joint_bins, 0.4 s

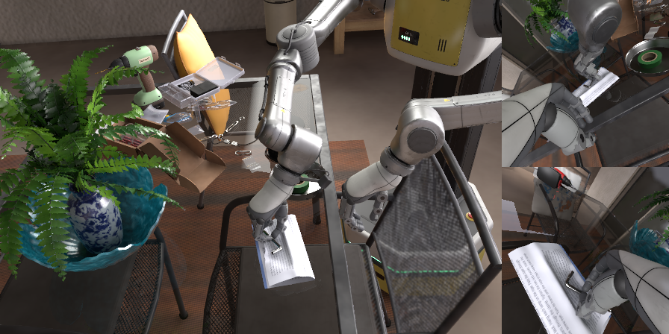R joints 81 9 -71 34 -130 60 -121, 802 65 737, 0 0 -100, 99 -16 0, 0, tips 18 42 123, 19 61 124, 7 48 68, -11 46 60. L joints 77 65 -80 103 82 -50 18, 689 240 838, -10 8 -99, -77 63 13, 17, tips 16 -34 134, 25 -67 136, 7 -67 136, -11 -67 131. Torso joints 588. Camera 1313 649 1554, -50 -61 -61, -73 67 -8

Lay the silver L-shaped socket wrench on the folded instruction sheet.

127 126 128 124 128 125 127 0 128 128 128 128 128 128 128 128 128 128 128 128 128 128 128 128 128 128 128 41 128 128 128 128 128 128 128 128 128 128 128 128 128
